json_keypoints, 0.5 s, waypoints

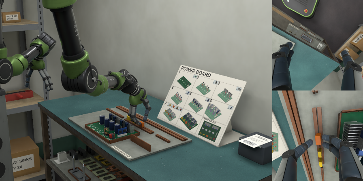R 595 -51 54, 17 -2 -99, -98 14 -17, 23, tips 0 -21 145, 12 20 147, -12 19 146. L 324 412 175, 0 0 -100, -35 94 0, 126, tips 0 75 145, 12 -74 147, -12 -74 147. Base. Camera -493 -1193 654, 65 71 -28, 73 -68 0
{"right": {"points": [574.8, -47.7, 172.7, 616.1, -53.6, 58.1, 573.7, -47.6, 50.7], "thumb": [0.0, -20.8, 145.2], "index": [11.5, 20.1, 146.6], "middle": [-11.5, 19.4, 146.2]}, "left": {"points": [323.6, 411.9, 294.9, 298.5, 480.6, 175.0, 349.0, 343.5, 174.9], "thumb": [0.0, 75.2, 145.4], "index": [11.5, -74.1, 146.5], "middle": [-11.5, -74.1, 146.5]}, "base": [0.0, 0.0, 0.000]}

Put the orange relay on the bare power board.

{"right": {"points": [573.4, -46.9, 159.8, 615.9, -52.7, 45.7, 573.9, -46.8, 37.9], "thumb": [0.0, -20.9, 145.2], "index": [11.5, 20.2, 146.5], "middle": [-11.5, 19.5, 146.1]}, "left": {"points": [323.5, 411.7, 295.0, 298.5, 480.6, 175.1, 348.9, 343.4, 174.9]}, "base": [0.0, 0.1, 0.000]}
